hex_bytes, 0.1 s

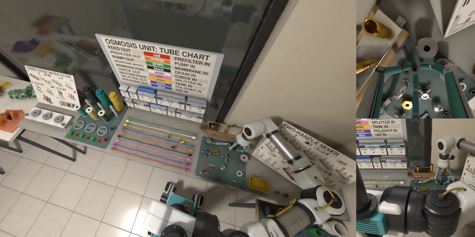R 381 950 325, 0 100 0, -11 0 -99, 27, tips 0 -20 199, 18 10 200, -17 10 200. Base. Camera 972, 0 86 51, 100 1 0

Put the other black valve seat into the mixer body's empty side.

8007FB819800800800D8C800800800800800800800800800800800800
